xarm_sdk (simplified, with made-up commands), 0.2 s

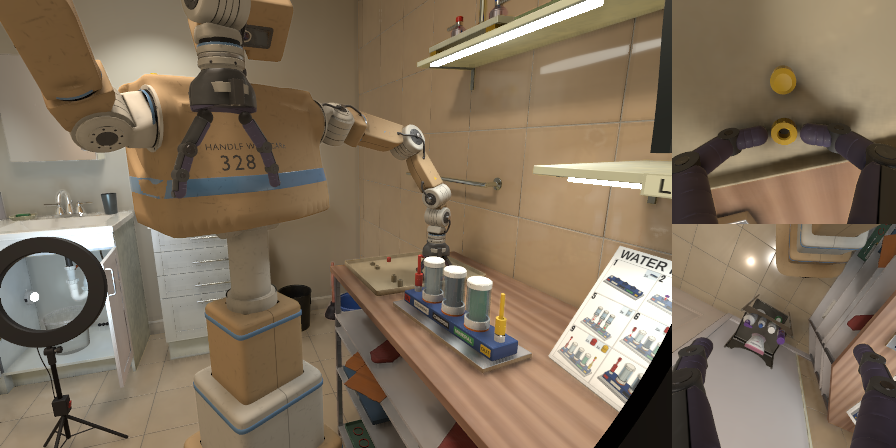R 293 -186 1235, 0 0 -100, 0 100 0, 126, tips 0 -74 146, 0 74 147. L 154 633 804, 0 0 -100, 65 76 0, 26, tips 0 22 130, 0 -21 130. Base. Camera 765 -442 1286, -70 68 -22, 70 71 -2
right.set_servo_cartesian([293.1, -186.1, 1235.1, -180.0, -0.1, 179.9])
right.set_gripper_position(850)
right.move_thumb(0.0, -74.4, 146.1)
right.move_index(0.0, 73.7, 146.7)
left.set_servo_cartesian([154.4, 632.8, 804.4, -180.0, 0.0, 139.5])
left.set_gripper_position(176)
left.move_thumb(0.0, 21.5, 130.2)
left.move_index(0.0, -21.1, 130.3)
base.move(0.0, 0.0, 0.0)

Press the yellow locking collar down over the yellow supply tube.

right.set_servo_cartesian([293.3, -185.9, 1235.0, -180.0, -0.1, 179.9])
right.move_index(0.0, 73.6, 146.8)
left.set_servo_cartesian([154.6, 632.7, 804.4, -180.1, 0.0, 139.5])
left.set_gripper_position(110)
left.move_thumb(0.0, 15.5, 130.2)
left.move_index(0.0, -16.1, 130.3)
base.move(0.0, 0.1, 0.0)
